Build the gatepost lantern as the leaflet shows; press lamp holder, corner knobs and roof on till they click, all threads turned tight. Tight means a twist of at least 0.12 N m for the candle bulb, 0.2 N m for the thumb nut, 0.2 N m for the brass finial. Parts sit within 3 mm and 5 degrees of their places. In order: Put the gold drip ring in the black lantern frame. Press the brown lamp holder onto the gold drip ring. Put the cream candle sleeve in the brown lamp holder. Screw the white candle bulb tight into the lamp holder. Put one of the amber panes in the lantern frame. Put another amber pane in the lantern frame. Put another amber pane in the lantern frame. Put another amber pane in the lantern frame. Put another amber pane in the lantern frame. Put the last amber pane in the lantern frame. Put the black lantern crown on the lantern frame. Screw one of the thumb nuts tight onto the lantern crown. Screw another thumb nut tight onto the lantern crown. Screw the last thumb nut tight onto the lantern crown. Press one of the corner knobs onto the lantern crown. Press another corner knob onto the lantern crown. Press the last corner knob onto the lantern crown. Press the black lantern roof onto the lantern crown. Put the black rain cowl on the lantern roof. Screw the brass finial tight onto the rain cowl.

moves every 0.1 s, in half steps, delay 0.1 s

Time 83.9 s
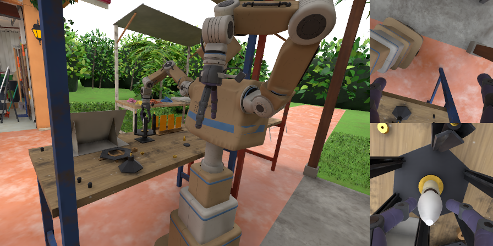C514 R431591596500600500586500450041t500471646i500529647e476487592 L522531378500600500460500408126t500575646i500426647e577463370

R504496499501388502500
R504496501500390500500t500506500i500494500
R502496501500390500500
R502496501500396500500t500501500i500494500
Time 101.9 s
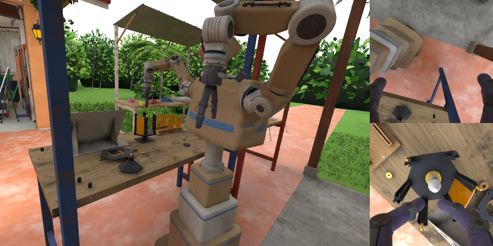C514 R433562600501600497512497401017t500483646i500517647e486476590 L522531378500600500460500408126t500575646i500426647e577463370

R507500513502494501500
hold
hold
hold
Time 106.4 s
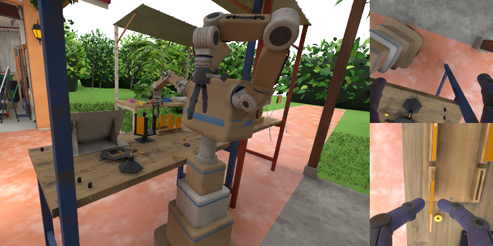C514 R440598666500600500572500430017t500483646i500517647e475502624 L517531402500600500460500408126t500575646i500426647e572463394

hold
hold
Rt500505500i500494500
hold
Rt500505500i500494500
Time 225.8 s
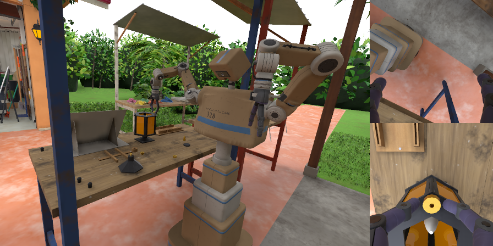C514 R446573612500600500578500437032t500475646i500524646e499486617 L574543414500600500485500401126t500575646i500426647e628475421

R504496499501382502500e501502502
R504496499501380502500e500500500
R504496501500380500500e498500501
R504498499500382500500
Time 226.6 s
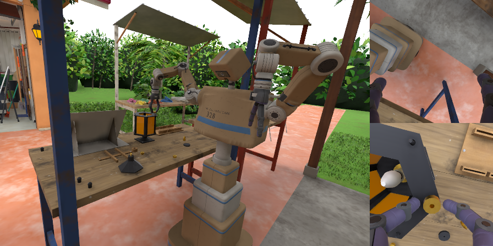C514 R446573611500600500546500589032t500475646i500524646e499486617 L573543414500600500485500401126t500575646i500426647e628475421

R502498499501380502500e500494494
R504498499500390500500t500504500i500496500
R504496499500430500500t500504500i500496500
R504496501500474500500t500502499i500497499
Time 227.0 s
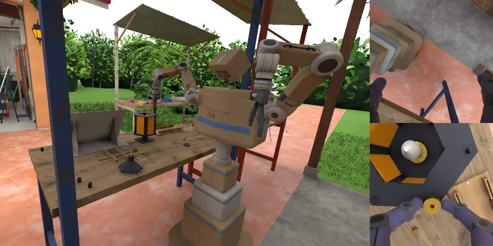C514 R446573611500600500466500594024t500480646i500521646e499485615 L573543414500600500485500401126t500575646i500426647e628476421

R502496501500496500500t500506498i500490497
Rt500510496i500483494
R502496499500508500500t500512496i500482493
R504498499500550500500t500513495
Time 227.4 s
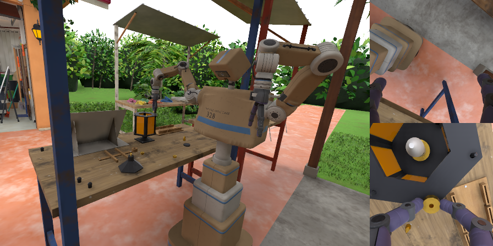C514 R446573612500600500462500592020t500482645i500518646e499484615 L573543414500600500485500401126t500575646i500426647e628475421

R504498499500594500500i500483493
R502496499501614502500t500512496i500482493
R502498499501620502500
R502498501500618500500
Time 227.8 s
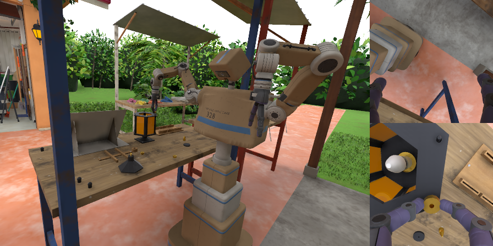C514 R446573611500600500528500596019t500483645i500518646e499486617 L573543414500600500485500401126t500575646i500426647e628475421

R502498501500620500500
R502498499500620500500e498508507
R502498499500620500500
R502498501500622500500e498500499
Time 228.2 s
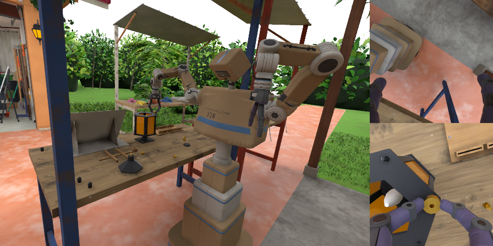C514 R446573612500600500593500537019t500483645i500518646e499489619 L573543414500600500485500401126t500575646i500426647e628475421

R502498501500618500500
R504498499500620500500e499504502
R502498499500620500500e499496498
R502498501500620500500
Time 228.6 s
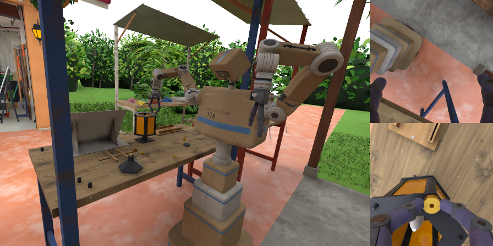C514 R446573612500600500587500451018t500483645i500518646e498490620 L573543414500600500485500401126t500575646i500426647e628475421

R504498501500618500500e501498498
R502498499501622502500
R504498499500622500500e499498498
R502498501498620501500e499496498
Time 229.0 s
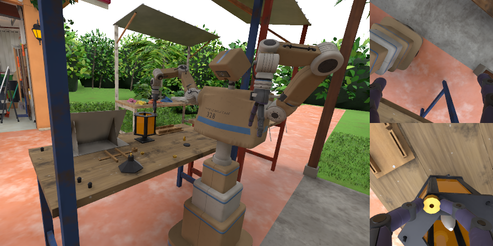C514 R446573612500600500517500401018t500482646i500518646e499490620 L574543414500600500485500401126t500575646i500426647e628476421

R502498501500618500500
R504498499500620500500e500500500
R502498499500620500500
R502498499500622500500e499498498
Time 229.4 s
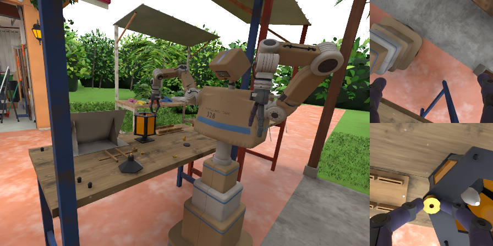C514 R446573612500600500434500425018t500483646i500518646e499490620 L573543414500600500485500401126t500575646i500426647e628475421

R502498499501618502500e502498499
R504498499501620502500e502498499
R502498499498618501500t500509497i500487496e500500500
R502496501498622501500t500503499i500495499
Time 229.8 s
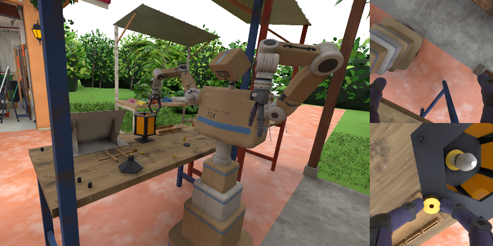C514 R446574611500600500400500503018t500483646i500518646e499490620 L573543414500600500485500401126t500575646i500426647e628475421

R502496499500612500500t500499500i500501500
R502498499501572502500t500497500i500503500
R504498501501526502500t500496500i500504500
R504496501500504500500i500504500
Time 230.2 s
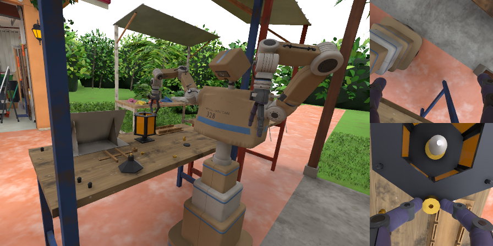C514 R446574611500600500422500563024t500480646i500520646e498492621 L573543414500600500485500401126t500575646i500426647e628475421

Rt500497500
hold
R504498499500492500500i500501500
R504498499500452500500t500499500
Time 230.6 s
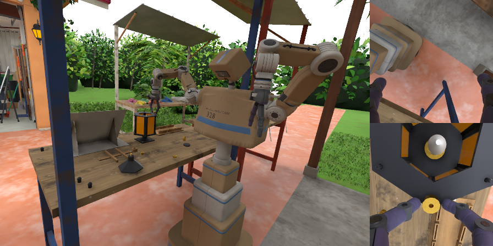C514 R446573612500600500422500563030t500476646i500523646e498492621 L573543414500600500485500401126t500575646i500426647e628475421

R504496501500410500500i500501500
R502496501500390500500
R502496501500388500500e502478483
R502496501500384500500
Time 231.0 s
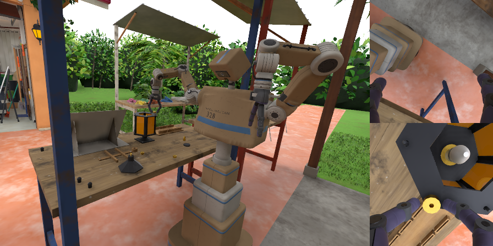C514 R446573612500600500400500503032t500476646i500524646e499489619 L574543414500600500485500401126t500575646i500426647e628475421

R504496501500386500500
R502496499500386500500e500498500
R502498499500386500500
R502498499500384500500e499504504
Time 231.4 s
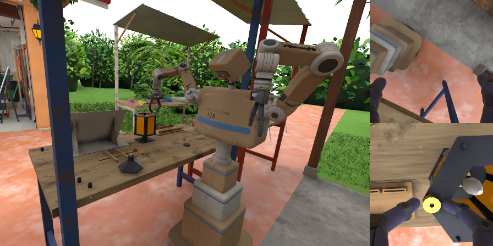C514 R446573612500600500432500427032t500476646i500524646e499486617 L574543414500600500485500401126t500575646i500426647e628475421

R504496501500386500500
R502496499500388500500e500502500
R502496499500386500500
R502498499500386500500e498500501
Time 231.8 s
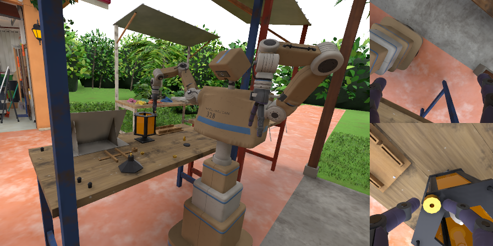C514 R446573612500600500511500401032t500476646i500524646e499486617 L574543414500600500485500401126t500575646i500426647e628475421

R502498501500388500500e499504504
R502498499500384500500
R504496499500388500500e500500500
R504496499500388500500
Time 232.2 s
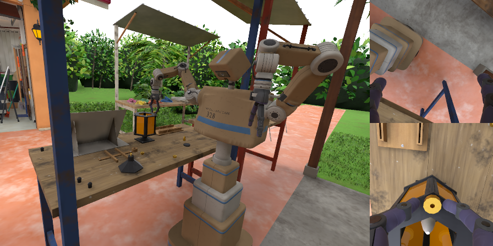C514 R446574612500600500582500443032t500475646i500524646e499486617 L573543414500600500485500401126t500575646i500426647e628475421

R502496499500386500500e498502501
R502496499500384500500e499502502
R502498499501388502500
R504498501501388502500e501502502
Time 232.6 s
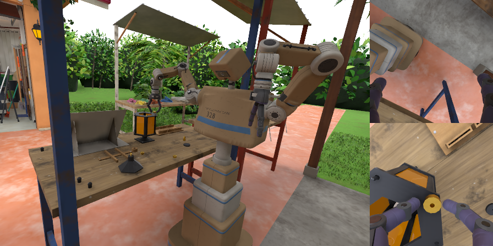C514 R446573611500600500597500524032t500475646i500524646e499486617 L573543414500600500485500401126t500575646i500426647e628475421

R504496499500386500500
R504496499500386500500e499504502
R504496499500386500500t500505500i500496500
R504498499500386500500
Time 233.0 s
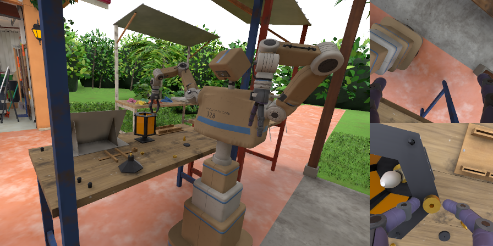C514 R446573611500600500546500589032t500476646i500524646e499486617 L573543414500600500485500401126t500575646i500426647e628475421

R504498501500394500500t500505500i500496500e499488488
R504496501500434500500t500505500i500496500
R502496501500476500500i500496500
Rt500500499i500499500
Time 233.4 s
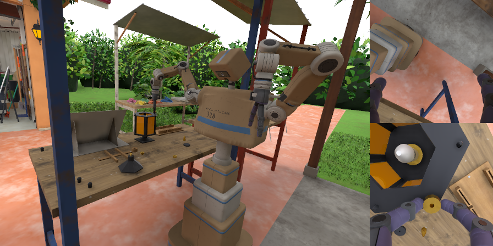C514 R446573611500600500487500599021t500482646i500520647e499484615 L574543414500600500485500401126t500575646i500426647e628475421

Rt500511495i500485494
R502496501501508502500t500521490i500471486
R502496499501544502500t500528486i500462478
R502496499500584500500t500528485i500462477
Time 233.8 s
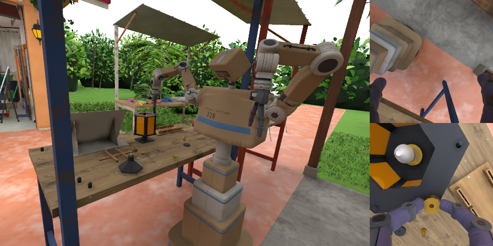C514 R446574612500600500492500600017t500483645i500517646e499484615 L573543414500600500485500401126t500575646i500426647e628475421

R502496499500604500500t500528485
R502496501500606500500t500527486i500463478
R502496501500604500500
R502496501501604502500
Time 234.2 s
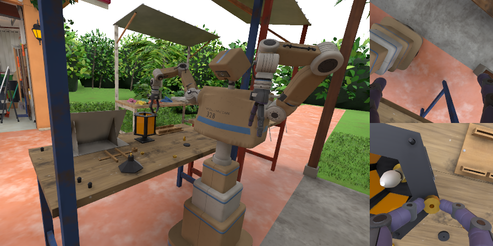C514 R446574611500600500562500578017t500484645i500517646e499487618 L573543414500600500485500401126t500575646i500426647e628475421

R502496501501606502500
R504496501500606500500t500526487i500463479e499504502
R502496501500608500500
R502496499500606500500e498498499
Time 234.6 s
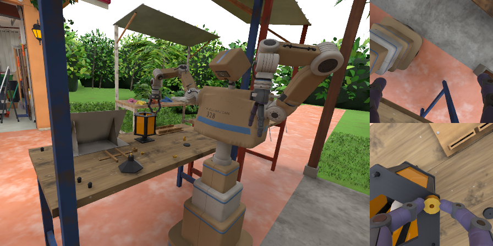C514 R446574612500600500599500510017t500484645i500517646e499490620 L573543414500600500485500401126t500575646i500426647e628475421

R504496499500604500500e499496496
R504496501500604500500
R504496501500606500500i500464480e498502501
R504496499500608500500e499496498
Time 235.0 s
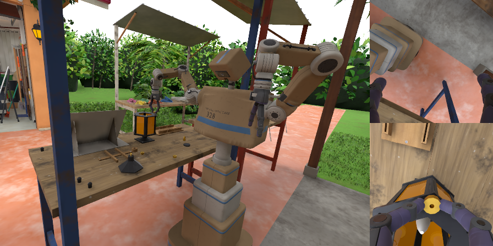C514 R446574612500600500578500437017t500484645i500517646e498490620 L573543414500600500485500401126t500575646i500426647e628475421

R504496499500606500500
R504496499500602500500e499498498
R502496499501582502500
R502494499501568502500
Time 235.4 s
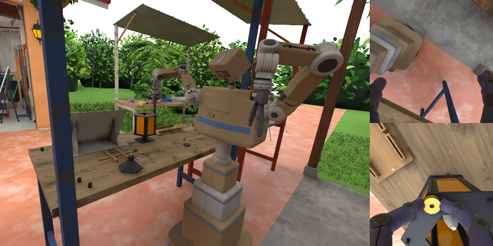C514 R446574612500600500513500401017t500484645i500517646e498490620 L573543415500600500485500401126t500575646i500426647e628475421

R502496499498560501500
R502496499500556500500e499494496
R502496499500556500500e499486490
R502496499500556500500
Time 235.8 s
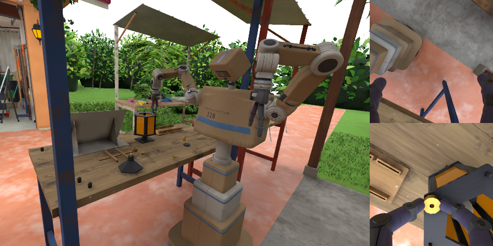C514 R446574612500600500469500405017t500484645i500517646e499490620 L574543415500600500485500401126t500575646i500426647e628475421

R502496499500554500500
R502496499500556500500
R502496499501556502500e502502501
R502496499501554502500e503492495
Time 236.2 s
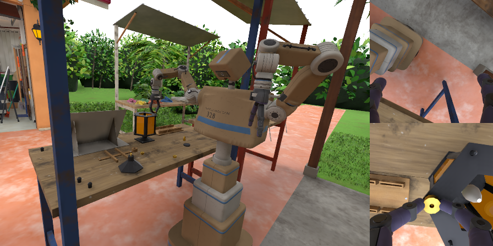C514 R446574612500600500433500426017t500484645i500517646e498490620 L573543414500600500485500401126t500575646i500426647e628475421

R502496499500556500500
R502496499498556501500
R502496499498556501500
R502496499500556500500e501502502
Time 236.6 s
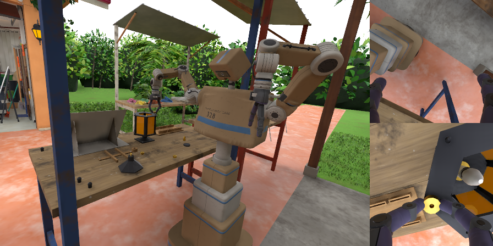C514 R446574612500600500409500460017t500484645i500517646e498490620 L573543414500600500485500401126t500575646i500426647e628475421

R502496499500556500500e500490494
R502496499501556502500
R502496499501556502500
R502496499500556500500
